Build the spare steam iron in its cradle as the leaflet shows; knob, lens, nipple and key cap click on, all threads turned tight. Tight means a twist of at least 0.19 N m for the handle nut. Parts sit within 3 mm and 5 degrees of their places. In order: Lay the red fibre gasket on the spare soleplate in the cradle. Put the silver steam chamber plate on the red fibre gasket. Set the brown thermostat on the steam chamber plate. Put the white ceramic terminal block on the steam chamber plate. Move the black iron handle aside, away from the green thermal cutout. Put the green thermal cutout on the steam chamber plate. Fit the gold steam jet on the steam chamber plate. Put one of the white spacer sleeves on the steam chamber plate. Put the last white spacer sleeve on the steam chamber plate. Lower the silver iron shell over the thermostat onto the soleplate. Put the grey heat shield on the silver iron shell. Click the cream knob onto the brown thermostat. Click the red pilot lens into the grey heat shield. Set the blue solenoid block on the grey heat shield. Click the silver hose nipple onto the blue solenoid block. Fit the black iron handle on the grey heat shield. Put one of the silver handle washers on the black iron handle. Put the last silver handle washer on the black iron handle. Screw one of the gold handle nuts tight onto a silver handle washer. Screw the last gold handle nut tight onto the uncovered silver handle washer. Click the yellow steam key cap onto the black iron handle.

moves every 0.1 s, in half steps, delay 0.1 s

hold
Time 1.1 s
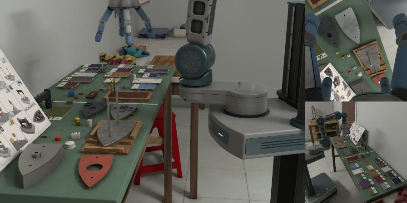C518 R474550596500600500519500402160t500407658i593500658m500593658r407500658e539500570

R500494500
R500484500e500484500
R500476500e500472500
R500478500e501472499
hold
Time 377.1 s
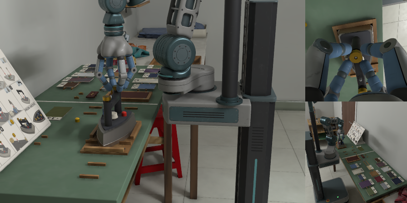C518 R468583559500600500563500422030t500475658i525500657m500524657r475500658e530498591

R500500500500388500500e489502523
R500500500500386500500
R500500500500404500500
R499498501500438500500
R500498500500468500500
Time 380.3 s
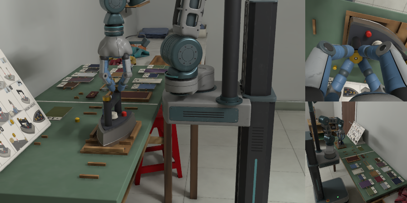C518 R468583560500600500426499433018t500481657i518500658m500518658r481500657e533497583

R500500500501604499500t500518491i472501483m501471483r526501485
R500500500500586500500i472501483m501471483
R501500501500558500500t500519490m501472483r527501484
R504500504500538500500i476501486r529501483
R503500503500532500500
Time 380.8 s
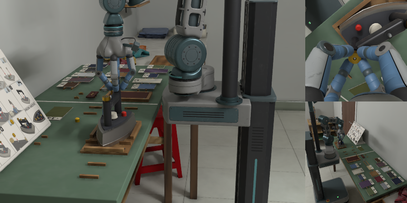C518 R468583559500600500400500500017t500481657i516500657m500517658r480500658e533496580

R503500503500530500500
R503500503500528500500
R501500501500540500500i475500484
R501500501499560499500
R501500501499562499500
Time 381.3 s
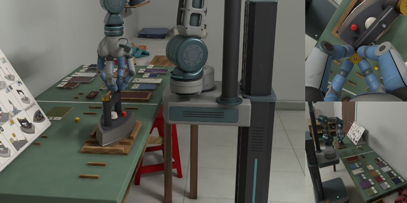C518 R468583559499600500405499531017t500481657i517500658m500518658r480500657e534496580

R501500501500544500500
R500500500500490500500
hold
hold
hold
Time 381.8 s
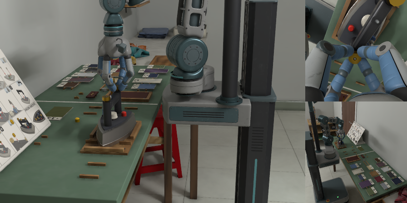C518 R468583559500600500409500542017t500481657i516500657m500517658r479500658e534496580

Ri475500485
R503500503500504500500
R503500503500516500500
R503500503500526500500
R503500503500528500500
R503500503500524500500i476500486m499473483r530500482
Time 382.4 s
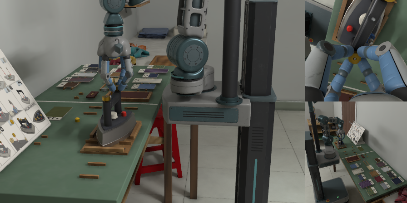C518 R468583559499600500415500553017t500481657i516500657m500517658r479500658e534496579

R503500503499516499500m499473484
Ri477500487m498473484
Rm498473484
Ri478500487m498474484
Rm498474484
Rm497474484
Rt499519490m497474484
Rt499519490m497474484
Rt499519490i478499488m497474484r531499481
Rt499519490i479499488m497474484r531499481
R501500501500500500500t499519490i479499488m496474484r531499481
Rt499519490i479499488m496474484r531499481
Rt499519490i479499488m496474484r531499481
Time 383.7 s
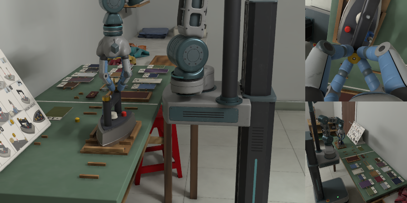C518 R467583559500600499420500560017t500480658i515500657m500516657r478500658e534496579

Rt499519490i479499488m496475485r531499481
R500500500500500500500t499519490i479499488m496475484r531499480
Rt499519490i480499489m496475485r531499481
Rt499519490i480499489m495475485r532499481
Rt499519490i480499489m495475485r532499481
Rt499518491i482499490m497478487r529499483
Rt500508497i492499496m498490495r514499494
Rt500499500i501500500m500501500r499500500
Rt500497500i503500500m500503500r497500500
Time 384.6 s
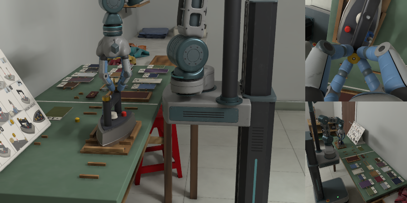C518 R467583559500600499419500559018t500479658i515500657m500516658r477500658e533496579

R501500501t500496500i504500500m500504500r496500500
Rt500496499i508500499m500507499r496500499
Ri508500500r498500500
Rt500499500i505500501m500504500r501500500
Rt500501500
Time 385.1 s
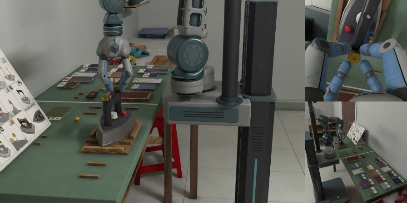C518 R467583559500600499420500560031t500474657i524500657m500524657r473500658e533496579

R501490499
R503478500500502500500
R500468503
R491462508
R472470517501498499500
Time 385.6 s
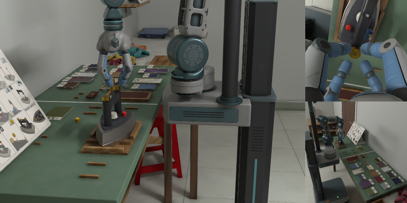C518 R467577560499600499420500561031t500475657i525500658m500525657r475500658e535496580

R452482530
R431504540500498500500
R420524548500496500500
R415544549
R417560548500498500500
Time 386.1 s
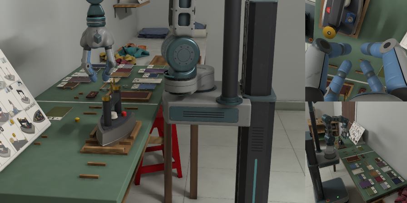C518 R451578569500600500419500558031t500475657i525500658m500525657r475500658e523496580

R424572544501496501500
R430580542501496501500
R444578534
R459572523
R477556513500498503500
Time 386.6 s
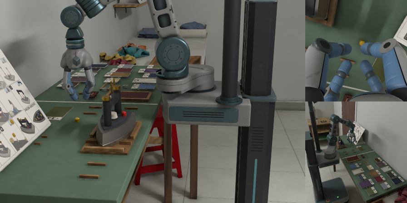C518 R433598580501600500418501557031t500475657i525500658m500525657r475500658e498497582

R490540507
R497522503
R500508500
hold
R500500500
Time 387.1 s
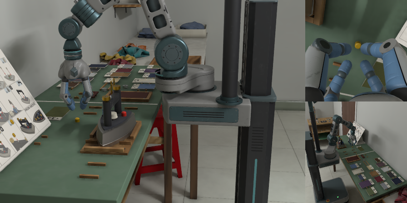C518 R431605581500600500417500556031t500475657i525500658m500525657r475500658e490499583

hold
hold
R497512500i497500499m500499500r503500499
R495526497t500506497i489500495m500490496r511500495
R495536497t500503500i497500500m500497500r503500500
R497540500t500507497i489500495m500489495r511500495
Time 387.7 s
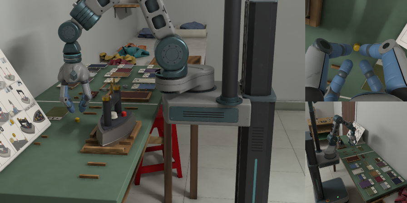C518 R430609581500600500417500556023t500478656i519500656m500521656r480500656e488500583

R499536501t500512494i481500490m500481490r519500490
R500530500t500498502i504500502m500503502r497500502
R501522499t500494504
R500516500r489500505
hold
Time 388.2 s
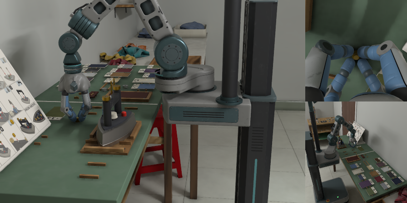C518 R430617581500600500417500556021t500479657i519500657m500519656r482500656e483502582

hold
hold
Rt500505500i495500500m500495500r505500500
hold
Rt500505500i495500500m500495500
Rt500505500i495500500m500495500r505500500
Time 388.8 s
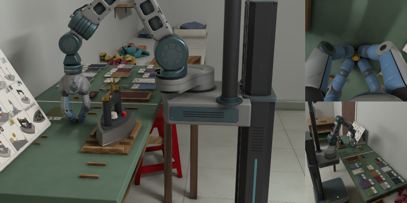C518 R430618581500600500417500556016t500482658i517500657m500517658r482500657e482503582

Rt500505500i495500500m500495500r505500500
Rt500502499i497500499m500497499r503500499
Rt500506496i491500495m500491495r509500495
Rt500509494i485500491m500484491r515500491
Rt500511494i483500490m500483490r516500490
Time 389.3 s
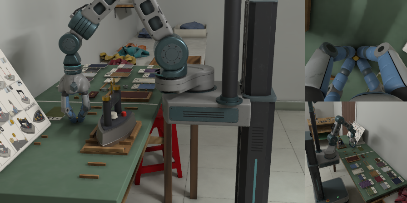C518 R430618581500600500417500556011t500485657i515500658m500515658r484500658e482503582

R501490499t500510495i484500491
R501474499
R501456499r515500492
R503442495500496500500e539488495
R511430479500486500500e552486489
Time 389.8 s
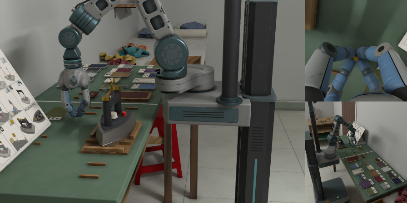C518 R430609580500600500417500555010t500485657i514500657m500515657r485500657e488500582

R522422462500474500500
R533418446500460500500
R542418436500448500500
R549420429501440499500
R555426424500436497500
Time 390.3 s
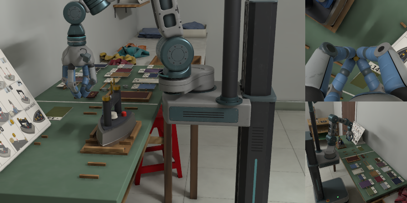C518 R438590568499600500403499525010t500485657i514500657m500515657r485500657e502497579

R562434423500432497500
R568442426499432499500
R575452430500434500500
R574464436501438499500
R565476447500450497500e538500498
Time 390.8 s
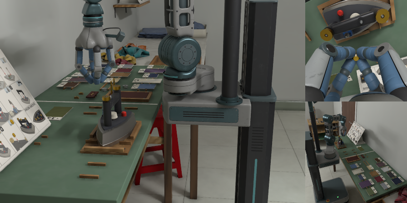C518 R456574549499600500406499466010t500485657i514500657m500515657r485500657e519496579

R550484460500464497500
R532496476499478499500
R516504488499488499500
R504506496
hold
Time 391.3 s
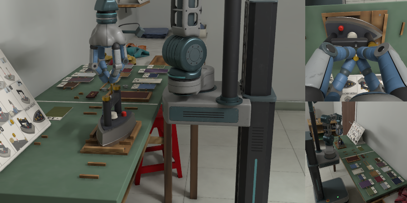C518 R465572541500600500418500443010t500485657i514500657m500515657r485500657e526496579

hold
hold
hold
R500512503
R500524503501500501500
R499530501
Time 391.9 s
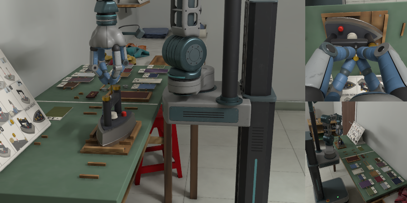C518 R465574541500600500417500443010t500485657i514500657m500515657r485500657e525496579

R500530500
R503526500
R503520500
hold
hold
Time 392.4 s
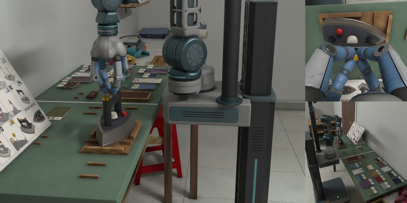C518 R466581541499600500418500443010t500485657i514500657m500515657r485500657e524496578

R500500500
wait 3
Rt500514493i477500486m500477486r521500488
R499500501499500499500t500515492i475500484m500475484r524500486
R499502501t500515491i475500483r524500485
R499506501m500475483
